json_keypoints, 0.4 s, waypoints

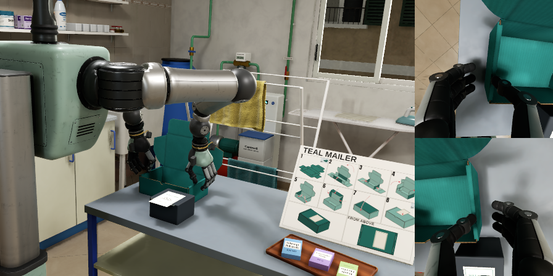R 598 -176 89, 22 6 -97, -2 -100 -7, 28, tips 0 -23 143, 23 23 147, 0 23 147, -23 23 147. L 600 90 87, 21 -9 -97, 0 -100 9, 28, tips 0 23 143, 23 -23 146, 0 -23 146, -23 -23 147. Base. Camera -708 -869 639, 86 44 -25, 47 -88 5
{"right": {"points": [572.2, -182.9, 205.6, 598.7, -151.8, 90.3, 597.9, -199.6, 87.1], "thumb": [0.0, -22.8, 143.3], "index": [23.0, 23.0, 146.6], "middle": [0.0, 22.8, 146.6], "ring": [-23.0, 23.1, 146.7]}, "left": {"points": [575.1, 100.6, 203.9, 600.4, 66.3, 89.2, 600.3, 113.9, 84.9], "thumb": [0.0, 22.6, 143.1], "index": [23.0, -23.4, 146.1], "middle": [0.0, -23.0, 146.3], "ring": [-23.0, -23.2, 146.7]}, "base": [0.0, 0.0, 0.000]}

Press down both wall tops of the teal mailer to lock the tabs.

{"right": {"points": [573.2, -183.8, 192.3, 598.2, -153.3, 76.2, 597.2, -204.2, 73.8], "thumb": [0.0, -25.8, 146.1], "index": [23.0, 22.9, 146.6], "middle": [0.0, 22.8, 147.0], "ring": [-23.0, 23.0, 146.8]}, "left": {"points": [576.2, 102.3, 191.2, 599.9, 68.3, 75.7, 599.8, 119.5, 72.0], "thumb": [0.0, 26.5, 146.0], "index": [23.0, -23.6, 146.0], "middle": [0.0, -22.9, 146.3], "ring": [-23.0, -23.4, 146.6]}, "base": [0.1, 0.1, 0.000]}
